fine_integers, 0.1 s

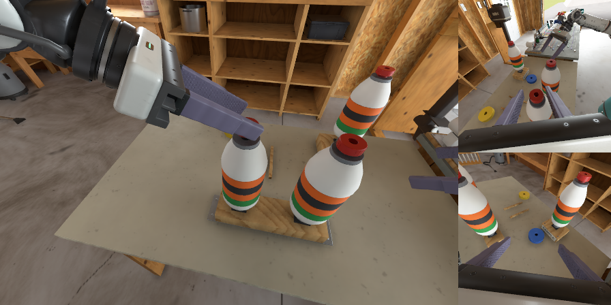R 383 -416 207, 58 40 -71, 57 -82 0, 128. L 383 -24 326, 22 -78 -58, -96 -27 0, 58. Base. Head 0 46. Camera 150 0 491, 69 0 -72, 0 -100 0
38254,-41632,20664,-25903,-8021,-10644,12780,38295,-2402,32645,19041,-14438,9779,5777,0,0,0,14,8097

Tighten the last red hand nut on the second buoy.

38258,-41635,20660,-25897,-8023,-10642,12800,38506,-2514,32641,20974,-13830,9443,5777,-3,-5,-2,9,8096
